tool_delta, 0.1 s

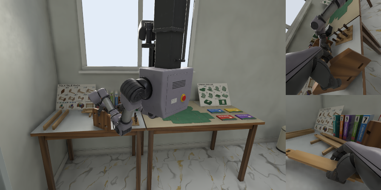R -255 609 1416, -50 81 -32, -59 -5 80, 34, tips 16 22 124, 23 71 125, 5 70 125, -12 43 56, -28 40 51. L -331 519 1183, -29 93 22, -62 0 -79, 49, tips 15 -15 124, 23 -79 126, 5 -79 125, -14 -80 122, -35 -80 110. Base. Camera 1438, 1 28 96, 100 -2 0

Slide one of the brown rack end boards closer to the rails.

R500500500500500500485t504532489i499483496m500486495r500500500l500499501 L502500507500500500501t500500500i500500500m500501500r500500500l500500499 B500500500
